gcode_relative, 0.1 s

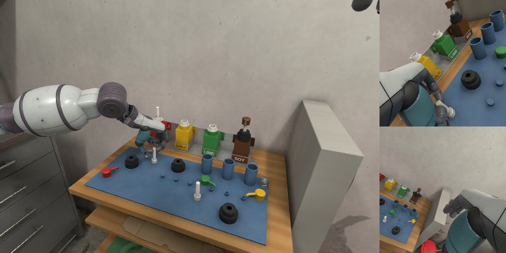R 520 -330 509, 0 0 -100, 100 0 0, 119, tips 21 -14 152, 30 130 154, 6 130 155. L 767 130 47, 0 0 -100, -93 38 0, 0, tips 24 -43 133, 27 -70 135, 9 -54 84. Camera 255 -270 472, 80 40 -44, 46 -89 2

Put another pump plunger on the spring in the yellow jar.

T2 G91 G1 X0.0 Y-0.5 Z5.0 A0.0 B0.0 C0.0 S0.1
T2 M100 (middle) 0.0 0.0 -1.4
